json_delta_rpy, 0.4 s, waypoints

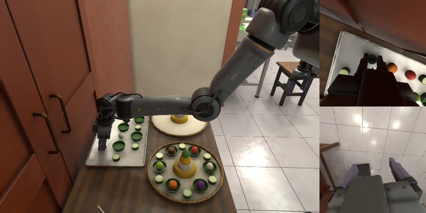R 418 -348 851, 0 0 -100, 0 -100 0, 94. L 232 793 828, 1 25 -97, 100 -4 0, 29. Base. Camera -469 709 1462, 81 -20 -55, -24 -97 0

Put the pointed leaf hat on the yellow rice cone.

{"right": {"position": {"x": -0.2, "y": 0.0, "z": 0.4}}, "left": {"position": {"x": 4.0, "y": -10.6, "z": 22.3}, "rotation": {"roll": -0.1, "pitch": -0.3, "yaw": 0.3}, "grip": 0.29}}
